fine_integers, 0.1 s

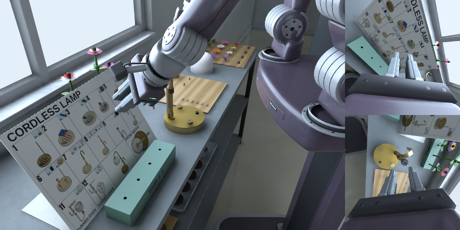R 392 -183 1105, 29 0 -96, 96 3 29, 32. L 536 148 1098, 62 -30 -72, 25 -79 55, 20. Base. Camera 418 695 1421, 0 -84 -55, -100 0 0
39246,-18271,110500,20276,20946,2988,3242,53574,14783,109846,24716,5938,7893,2030,0,0,0

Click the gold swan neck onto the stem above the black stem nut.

39253,-18069,110527,20274,20944,2995,3242,53581,14984,109817,24717,5937,7894,2030,-113,-538,-58
